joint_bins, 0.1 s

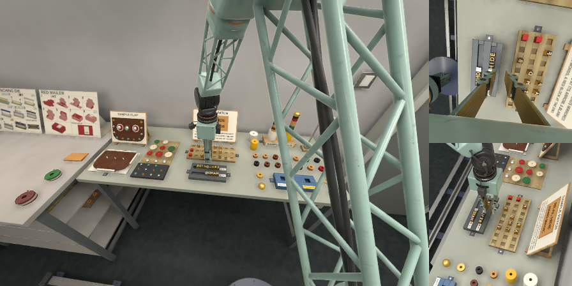R joints -27 32 114 1 35 -63, 628 314 76, -1 0 -100, 100 0 -1, 27. Torso joints 21. Camera 65 219 660, 76 8 -65, 11 -99 0

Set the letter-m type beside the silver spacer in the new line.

131 132 120 128 132 125 40 128
